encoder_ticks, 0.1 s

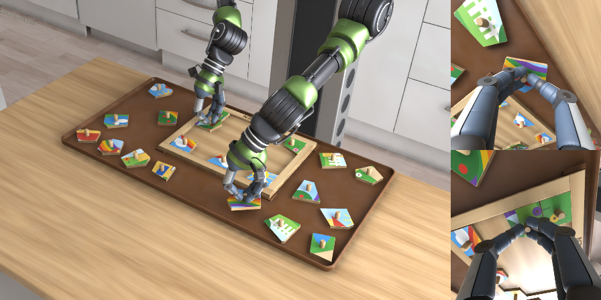R joints -37 -26 96 -39 -50 -109, 287 -129 39, -3 1 -100, -97 24 3, 2, tips 0 -11 145, 12 9 147, -12 7 147. L joints -7 5 71 32 -47 127, 526 125 60, 0 0 -100, 72 -69 0, 1, tips 0 10 145, 12 -7 146, -12 -9 146. Torso joints 779. Base. Camera 1420 594 963, -68 -40 -61, -53 85 4
1627,1753,3138,1606,1477,809,2,0,-11,145,12,9,147,-12,7,147,1972,2110,2853,2413,1511,3490,1,0,10,145,12,-7,146,-12,-9,146,779,0,0,2048

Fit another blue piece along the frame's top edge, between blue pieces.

1630,1754,3134,1606,1480,808,0,0,-9,144,12,7,146,-12,6,146,1972,2102,2894,2396,1482,3515,0,0,8,144,12,-5,146,-12,-6,146,779,0,0,2048
